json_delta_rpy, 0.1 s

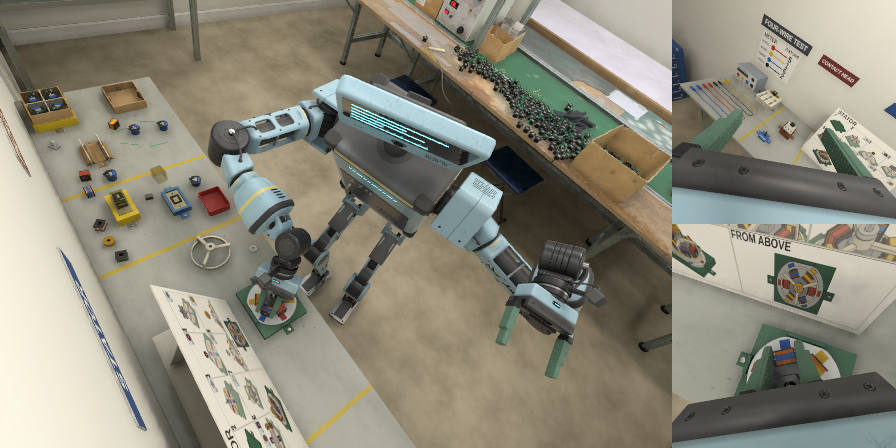R 576 -5 48, 52 15 -84, 29 -96 0, 29. L 426 478 388, 93 17 -32, 25 -94 22, 110. Base. Camera 878 191 968, -57 -20 -79, -59 77 23

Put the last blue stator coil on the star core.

{"right": {"position": {"x": 0.6, "y": -1.9, "z": 8.9}, "grip": 0.36}}
